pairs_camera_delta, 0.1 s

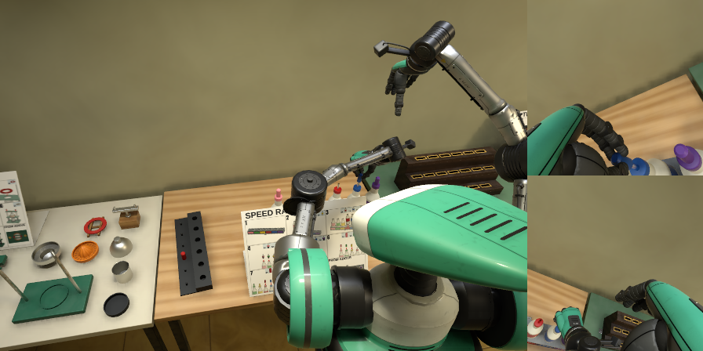R 354 -204 903, 1 75 66, 10 -65 75, 96, tips 15 -12 123, 21 106 124, 4 106 125, -13 107 122, -28 104 102. L 359 -3 1223, -2 74 67, 47 60 -65, 6, tips 15 -35 124, 24 -54 125, 6 -58 125, -10 -43 56, -22 -42 51. Base. Camera 1049, 0 -75 -66

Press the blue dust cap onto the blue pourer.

R: position x=-1 y=+0 z=+0 | L: position x=+0 y=+5 z=+4 rotation rx=+0.0 ry=+0.1 rz=+0.0 grip=-6 thumb thumb_x=+0 thumb_y=-17 thumb_z=-6 index index_x=-2 index_y=+7 index_z=-2 middle middle_x=+0 middle_y=+9 middle_z=-4 ring ring_x=+0 ring_y=+0 ring_z=+0 little little_x=+1 little_y=+0 little_z=+0 | base forward=+0 left=+0 turn_left=+0.0
